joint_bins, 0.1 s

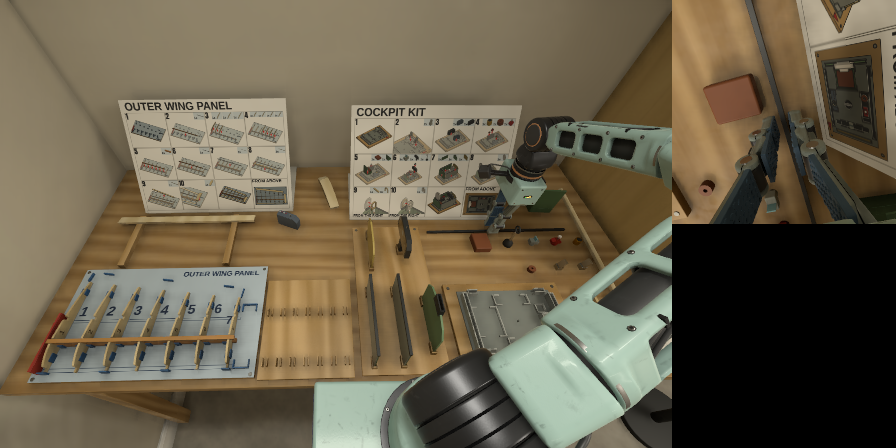R joints 65 64 56 87 -58 61 -86, 509 -289 885, -1 0 -100, 100 1 -1, 14. Torso joints 405. Base. Head -1 52. Camera -4 134 1535, 62 -1 -78, -1 -100 0

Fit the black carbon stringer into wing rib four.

128 129 127 128 127 127 128 26 128 128 128 128 128 128
